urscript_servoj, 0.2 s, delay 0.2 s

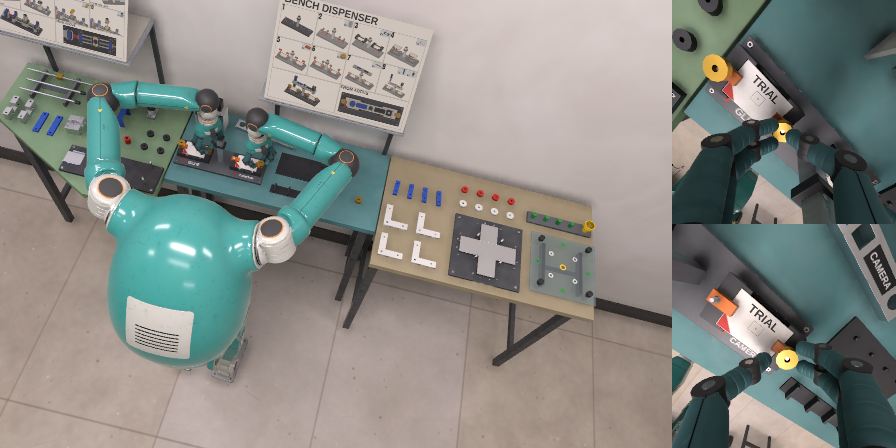R joints 109 54 -69 111 -90 94 -54, 464 -86 860, 3 -4 -100, 71 -70 5, 26, tips 0 -22 145, 12 21 147, -12 21 146. L joints 113 55 -74 108 -84 91 32, 467 93 866, -3 4 -100, 69 -72 -5, 7, tips 0 10 142, 12 -14 145, -12 -13 145. Torso joints 372. Base. Camera -600 -367 2462, 49 -1 -87, 21 -97 13
servoj([1.9072, 0.9369, -1.2124, 1.9369, -1.5629, 1.6400, -0.9338]) # right
rq_move(202) # right
set_thumb([0.000, -0.022, 0.145]) # right
set_index([0.012, 0.021, 0.147]) # right
set_middle([-0.012, 0.021, 0.146]) # right
servoj([1.9754, 0.9637, -1.2915, 1.8805, -1.4579, 1.5965, 0.5526]) # left
rq_move(241) # left
set_thumb([0.000, 0.010, 0.142]) # left
set_index([0.012, -0.014, 0.145]) # left
set_middle([-0.012, -0.013, 0.145]) # left
set_torso([0.372])
set_base([0.000, 0.000, 0.0000])

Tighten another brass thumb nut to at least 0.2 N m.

servoj([1.9004, 0.9779, -1.2033, 1.9788, -1.5702, 1.5975, -1.8000]) # right
servoj([1.9696, 0.9890, -1.2932, 1.8762, -1.4302, 1.5631, 1.2426]) # left
rq_move(200) # left
set_thumb([0.000, 0.022, 0.146]) # left
set_index([0.012, -0.019, 0.147]) # left
set_middle([-0.012, -0.019, 0.147]) # left
set_torso([0.370])
set_base([0.000, 0.000, -0.0003])
